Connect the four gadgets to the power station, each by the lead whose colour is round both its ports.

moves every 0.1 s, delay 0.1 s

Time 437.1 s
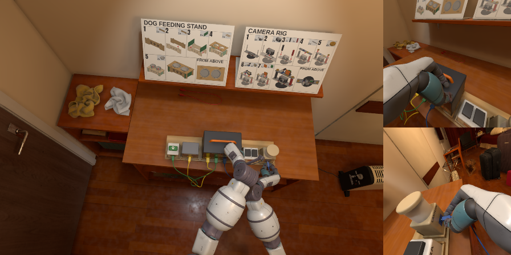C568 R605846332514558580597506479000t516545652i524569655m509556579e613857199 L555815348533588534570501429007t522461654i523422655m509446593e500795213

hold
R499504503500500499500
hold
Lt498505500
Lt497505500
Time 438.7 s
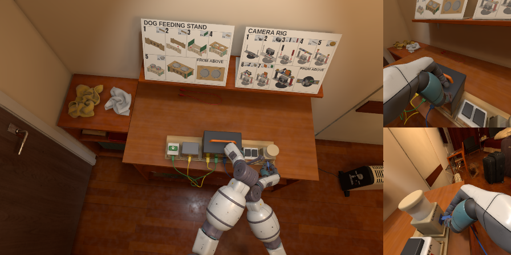C568 R605845333514558580598503481000t515546651i524569656m509556579e614857199 L555816348533588534570501429007t521461653i523422655m509446593e500796213

R497504506500499500500
R497504503499498498500
R497504502499497497500
hold
hold
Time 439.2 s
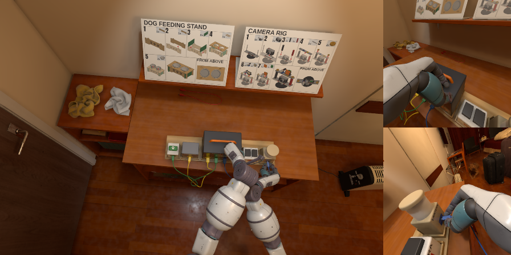C568 R605845333514558580598501482000t515546651i524569656m509556579e614857199 L555816348533588534570500429007t521462653i523422655m509446593e500795213

hold
R497504501500505501500
R496504499500510502500e486491508
R496504500500514503500
R497503501500514504500
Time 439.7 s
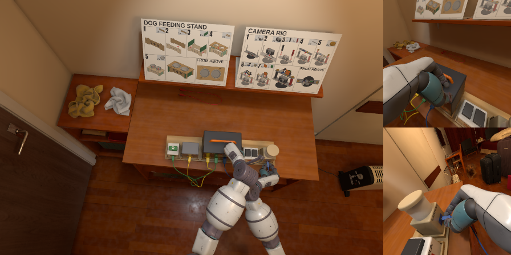C568 R604846332519558579597503475000t515546651i524569656m509556579e612856200 L555816348533588533570500429008t521462653i523422655m509446593e500795213

R497503502500510503500
R499503503500505502500 Lt497504501
R500503504
R500503505
hold
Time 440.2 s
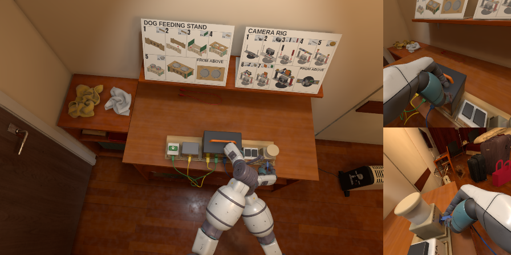C568 R604846332527558577592507462000t514546651i524569655m509556579e605851204 L555816348533588533570500429008t522462653i523422655m509446593e500795213

R500503504
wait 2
R501502505500499500500t510531487i507464481
R501502506500498500500t510532487i507463481
R501502508500499501500
R500503509500501502500t512531487 Lt496505501
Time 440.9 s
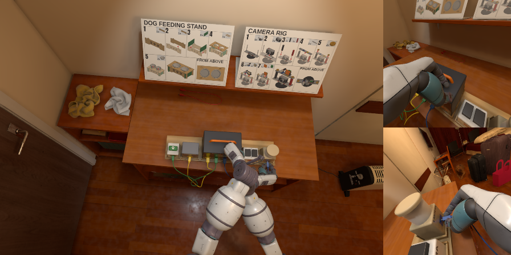C568 R604846333527558577592507462000t513547651i525568655m509556579e606851204 L555816348533588534570500429007t522461653i523422655m509446593e500796213

R499503510500502502500
R499504510500502502500
R499504509
hold
R499504505500496498500
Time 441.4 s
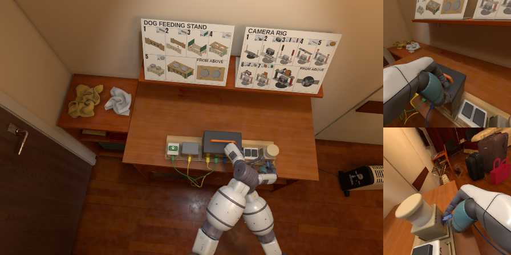C568 R605845334528559576591510459000t510550649i526569655m509556579e604849205 L555815348533588534570501429006t521461653i523422655m509446593e500796213

R499504502499494496500
R499504502499495497500
Lt497506501
R498504503
hold
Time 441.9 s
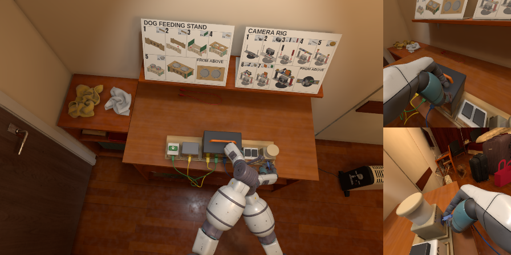C568 R605845334526558577593507464000t510549650i526568655m509556579e606851204 L555815348533588534570500429007t521461653i523422655m509446593e500795213

hold
R499504502499497499500t513523492i505468485
R499504502499494498500t512517495i503474489
R499505501499493497500t512514496i503477490
R500505501499493497500t511512497i502480492 Lt497506500
Rt509511497i500482493
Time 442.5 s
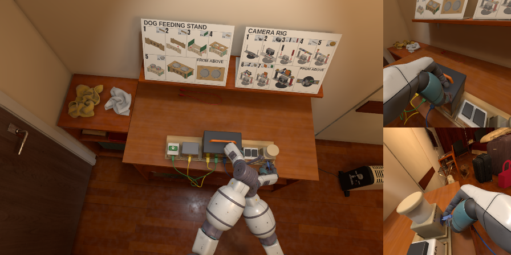C568 R605845333523558578595504469000t512548650i527569656m509556579e608853202 L555815348533588534570500429007t521461653i523422655m509446593e500795213

Rt509510498i501484494
Ri503486495
Rt508511497i502486495 Lt497505501
Rt507510497i501487495
hold
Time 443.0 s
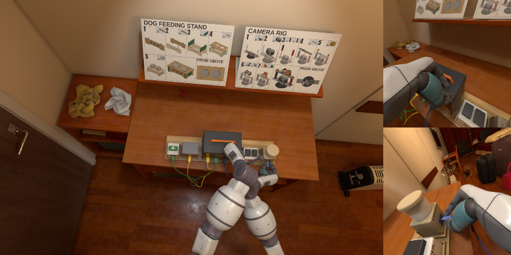C568 R605846333521558579596503472000t513544651i525568655m509556579e610855201 L555816349533588534570500429008t521462653i523422655m509446593e500796213

Rt507510498i502488496
Rt506510498 Lt497504502
R500503502502499500500i502489496
R500504501507498501500
R501505501512497501500
R501505500516496502500t505509498i502489497e517518484
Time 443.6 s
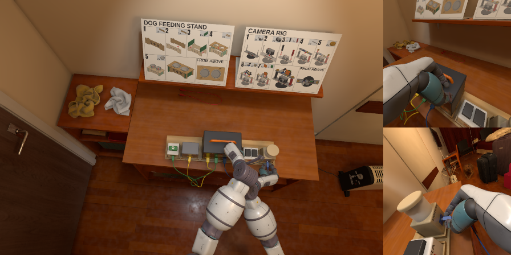C568 R604846333520555581596504474000t513544651i525568655m509556579e611856200 L555815348533588534570500429007t521462654i523422655m509446593e500795213

R501505500517496502500
R501505500516496501500
R501505501514496501500 Lt497505500
R501504501511497501500
R500503501507498501500
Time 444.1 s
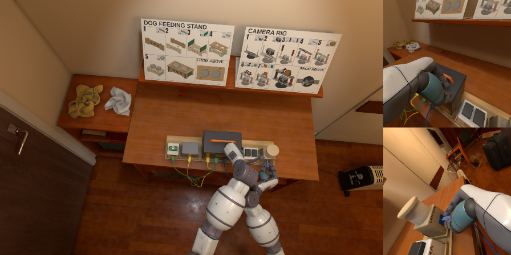C568 R605847333513531594598513483000t513544651i526568656m509556579e619865191 L555815348533588533570500429007t521462653i523422655m509446593e500796213

R499501502501499500500i501490496
R499501502498500499500
hold
hold
R500501502
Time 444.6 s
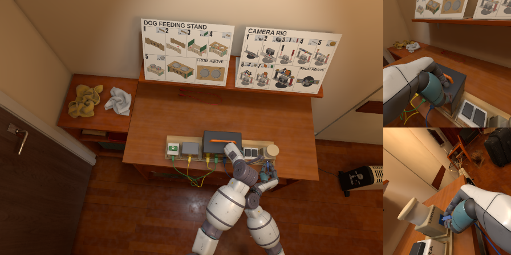C568 R605847333512529595598513483000t513544651i525569655m509556579e619865191 L555816349533588533570500429008t521462653i523422655m509446593e500796213

hold
Lt497504501
hold
Rt505507499i501490497
Rt505506499i501491497
R500500502t506505500i501492498 Lt497504501
Rt506504500i501493498
R499499502
R499498502t505504499m500500501
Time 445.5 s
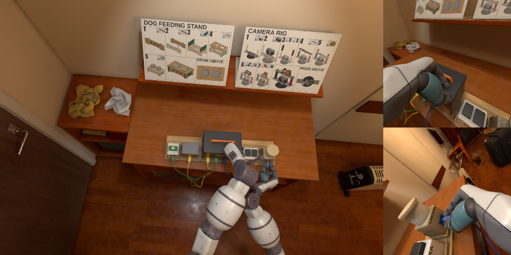C568 R605846332512529595598513483000t515543652i525569656m509556579e619865191 L555816348533588533570500429007t521462653i523422655m509446593e500796213

Rm500500502 Lt497504501
R500499502t507505500i501492498
Rm500499502
hold
hold
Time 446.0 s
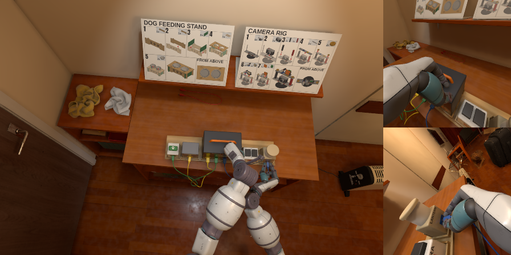C568 R604846332512529595598513483000t517542653i525569656m509555581e619865191 L555815348533588533570500429007t521462653i523422655m509446593e500796213

Rt504506499m500500501
Ri500491498
Rm500500501
Rt504507499m500500501
hold
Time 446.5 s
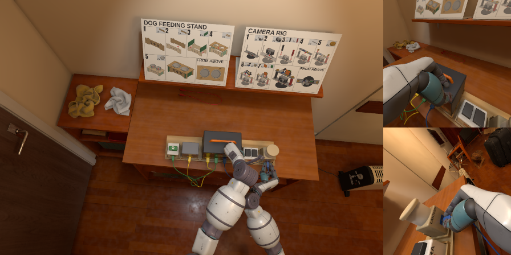C568 R604846332512529595598513483000t517542654i524569656m509555582e619865191 L555815348533588533570500429007t521461653i523422655m509446593e500796213

hold
R499501503t504510497i502487496m500500501
Rt506520494i504477492m500500502
R498501504t507531488i506467485m500500501
R498500505t507534486i507463482m500501498
R498500506t508535486i507463482m500501497
R498501507m500501497
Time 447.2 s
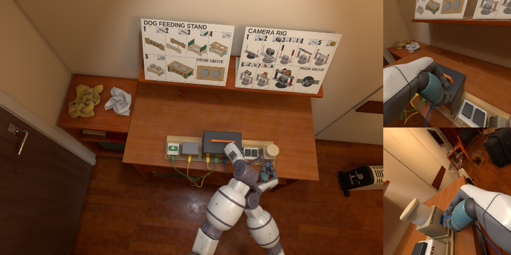C568 R604845333513529595598513483000t516544653i525568656m509555582e618865191 L555815348533588533570500429007t521461653i523422655m509446593e500796213

R498501508
R498501510
R498502510 Lt497506501
R498503510
hold
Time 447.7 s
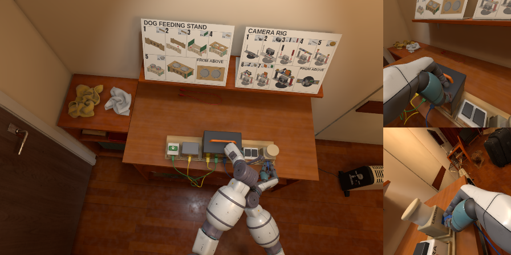C568 R604845334513529595598513483000t513545652i525567656m509556579e618864192 L555815348533588534570501429006t521461653i523422655m509446593e500796213

R498503509
hold
hold
R498503509500501501500 Lt497507500
R497503510500503501500t512534486i507462481m500500499
R497503511500504500500
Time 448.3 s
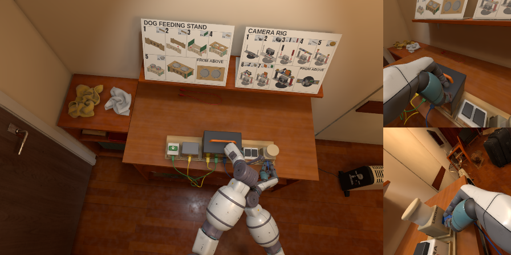C568 R604845334514529595597513482000t513545652i525567656m509556579e617863193 L555816348533588534571501429006t522461653i523422655m509446593e500796213

R497504512499504500500 Lt496507501
R498504512499503500500
R498504512500502500500
R499505512
Lt496505502
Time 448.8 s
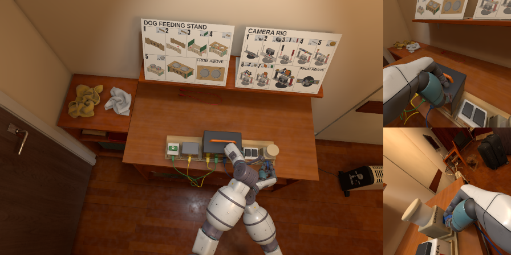C568 R604844334520529593596513475000t512547652i525568656m509556578e613861195 L555816348533588534571501429008t522462653i523422655m509446593e500796213

R501505508500499500500
R501505506500498500500e507499501
hold
R500505506 Lt497504501
Lt497504500
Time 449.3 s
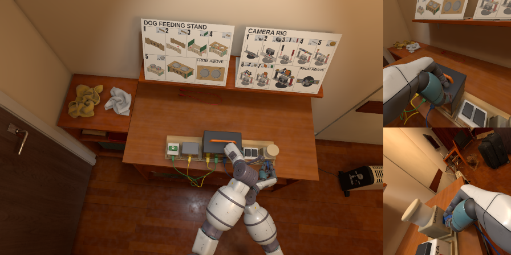C568 R604845334519529594596514476000t512546652i525568656m509556578e615861195 L555815348533588534571501429008t521463654i523422655m509446593e500795213

R499504506 Lt497504500
hold
Lt497503500
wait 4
Lt497503501
hold
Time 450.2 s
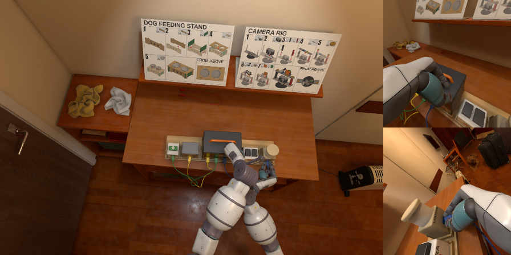C568 R604845335519529594596514476000t512546652i525567656m509556578e615861195 L555816348533588534570500429007t521462653i523422655m509446593e500796213

hold
R499504504t513530488i506465483m500499501 Lt497503501
R499503503t511516495i502482492m500499506
R499503502t510498500i499506499m499498512
R499503501t509493501i498513500m499500510
Rt511491502i499510499m500501510
R500502501t509491502i499507499m500501506
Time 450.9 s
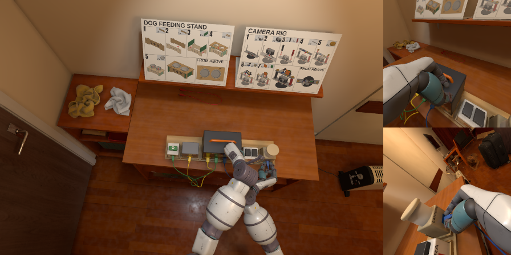C568 R604845334519529594596513477002t517543652i523576655m508554589e615861195 L555815348533588533570500429008t522462654i523422655m509446593e500795213

R501503499t508492502i500501499m500501506 Lt496502500
R502504497t507492502i500499500m500500504
R502504496
R501503496m500500501
Rt497502499
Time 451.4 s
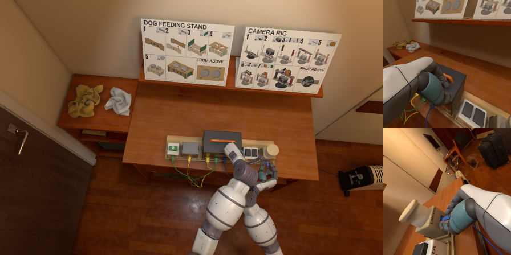C568 R604846332519529594596514477012t526534654i523578655m509554596e615863193 L555815348533588533570500429008t521462653i523422655m509446593e500795213

Rt495504499
R500502501m500500499
hold
Rm500500498
R500502501m499500498
hold
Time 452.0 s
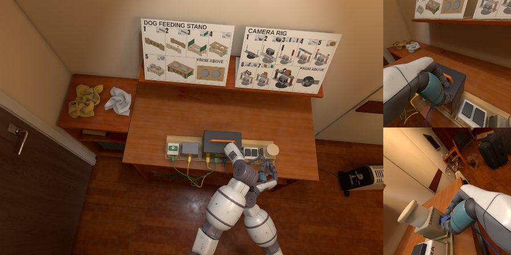C568 R604846332519529594596514476008t521538653i523578655m509554595e615863193 L555815348533588533570500429007t521462653i523422655m509446593e500795213

Rm500500498
Ri500501500
R500502501499499497500t500503500i500497500m501500500
R500502501499498494500t500504500i500496500 Lt497502500
R501503501500497490500t500504500
R501502502500497487500t500504500i501496500
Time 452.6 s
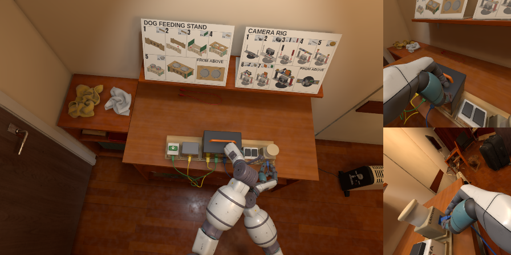C568 R604846331519529594597510478005t522540653i524576655m509555593e616864192 L555815348533588533570500429007t521462653i523422655m509446593e500795213

R501503502500496486500t500499500i501496500
R501502502500496488500i501496500 Lt496502500
R501503501500498492500t500502500i500499500
Rt501512497i501492497m500500498
Rt502521494i503484494m500499496
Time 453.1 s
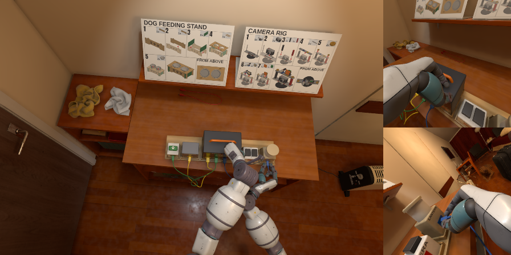C568 R604846331519525595598490483002t521540653i525571655m509555593e623865191 L555816348533588533570500429007t521462653i523422655m509446593e500795213

Rt502525491i503479491
Rm500500496 Lt497502500
Rm500500496
Rm500500496
Rm500500496
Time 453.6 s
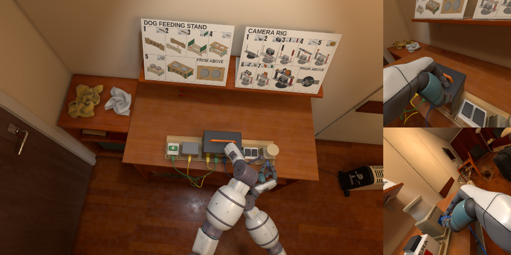C568 R604846332519525595598489483000t521544653i524570654m509554587e623864191 L555816348534588533570500429008t521462653i523422655m509446593e500795213

Rm500500496 Lt497501501
hold
Rm500500496
Rt504528489i505475489m500501497
R501502502t504534486i506469485 L500510502
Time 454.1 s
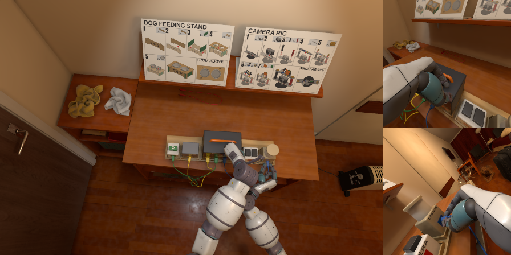C568 R604846332519525595598489483000t521544653i524570654m509554580e623864191 L555815348534588533570500429007t521462653i523422655m509446593e500795213

R501502504500500499500t505535485i507468484m500501499 L500511502
R500502506500500498500 L500512502
R500502508500500496500t505535484i506467483
R500502510499500494500
R500502511499500493500t506534485
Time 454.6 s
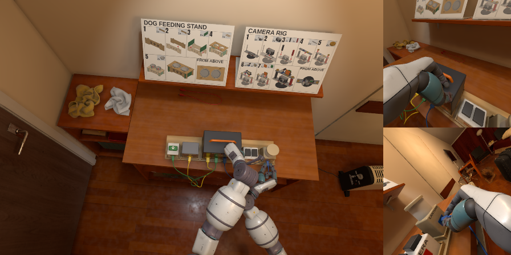C568 R604846332520524595597486483000t520545652i525570654m509556579e623864192 L555816348534588534570500429006t522461653i523422655m509446593e500796213

R500502510499500494500
R501503510500499495500e505494506 L500512503t496503500
R502503510500499497500e505495506
R502503509
R502503505 L499510503t496504500
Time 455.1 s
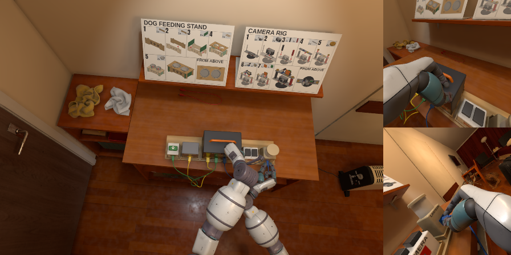C568 R604846333522523595596478483000t519546652i526570654m509556579e624863193 L555816348534588534570500429006t522461653i523422655m509446593e500796213

R502503501500500501500 L499509503
hold
Lt496502501
hold
hold
L500509502
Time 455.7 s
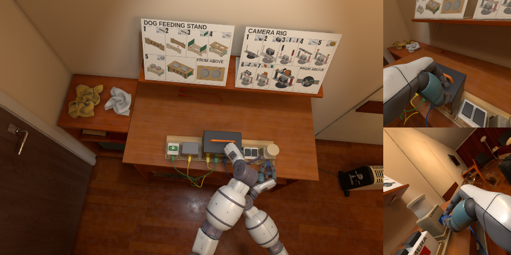C568 R604846332522523595596479483000t520546652i526570654m509556579e625863193 L555815348534588533570500429008t522462653i523422655m509446593e500796213

hold
Rt505533486i504468485 Lt496501500
R501502502t502516495i501484494 L500506502t496505500i500497500
Rt500499500i500499500 L500501502t495508500i499494500e499496501
R502502501i501500500 L500496502t496509500e498493501
Ri501501500 L500492501t497508500
Rt500501500 L500487500t501502500
Rt500500499i499501499 L499483498t503498500
